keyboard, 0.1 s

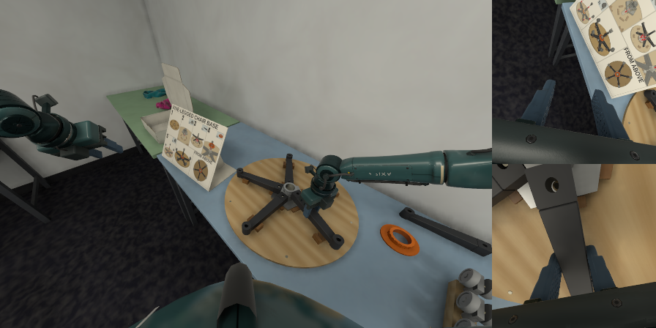R 234 511 343, 0 100 0, 92 0 40, 32. L -396 274 383, -2 79 61, 96 -15 22, 48. Base. Camera 580, 0 64 77, 100 0 0

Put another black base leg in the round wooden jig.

R> f2 x32
